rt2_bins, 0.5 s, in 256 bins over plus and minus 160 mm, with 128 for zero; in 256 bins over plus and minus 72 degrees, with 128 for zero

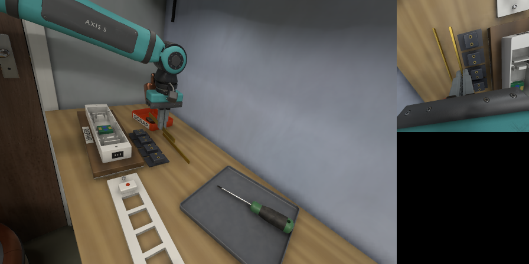R 741 115 102, 0 0 -100, -98 -20 0, 3. Camera 584 -435 389, 43 78 -45, 90 -39 19

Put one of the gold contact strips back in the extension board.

0 48 167 130 128 128 128 255
